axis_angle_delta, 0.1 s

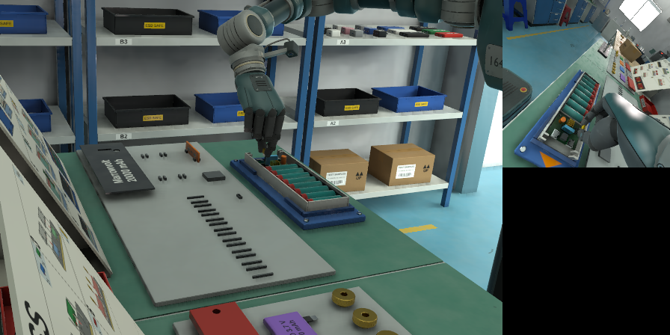R 481 -181 60, 0 1 -100, 0 100 1, 0, tips 15 35 124, 16 57 125, 7 45 63, -10 42 56, -22 41 51. Base. Camera 987 770 419, -42 -84 -35, -90 42 7

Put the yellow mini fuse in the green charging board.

position: 0.0 -0.1 -0.6; rotation: -0.32 0.93 0.19 0.2; gripper: 0.0; thumb: 0.1 1.1 -0.4; index: 0.2 -1.1 -0.5; middle: 0.0 0.0 0.0; ring: 0.0 0.0 0.0; little: 0.1 -0.1 0.1
base: 0.0 0.0 0.0
